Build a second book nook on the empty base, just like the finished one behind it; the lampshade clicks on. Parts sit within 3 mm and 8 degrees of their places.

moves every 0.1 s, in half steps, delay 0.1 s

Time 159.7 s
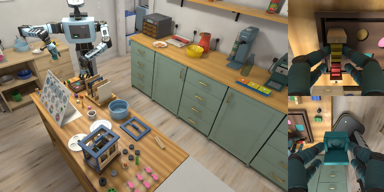C539 R301700651518597518429500570037t519474631i519527632m481538631r481462631e229658684 L364756634487599508429497429013t519515631i519486631m481475631r481525631e418681687

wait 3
Lt500499500i500501500
Lt500501500i500500501
Lt500502500i500498500m500498500r500502500
Lt500504500i500497500m500495500r500505500
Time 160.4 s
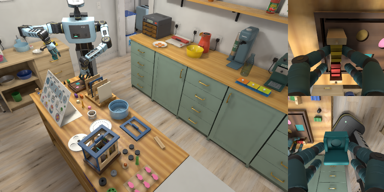C539 R301700651518597518429500570037t519474631i519527632m481538631r481462631e229658684 L364757634486599509430497429016t519516632i519484632m481475631r481525631e418681687

Lt500510500i500490499m500494500r500506500
L501496503m500498500r500502500
L501488503t500505499i500494499m500503500r500497500
L503476504
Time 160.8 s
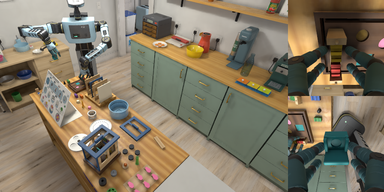C539 R301700651518597518429500570037t519474631i519527632m481538631r481462631e229658684 L364757634486599509429497429033t519525632i519476631m481471631r481529631e418681687

L503460504
L503450504
L501458503
hold
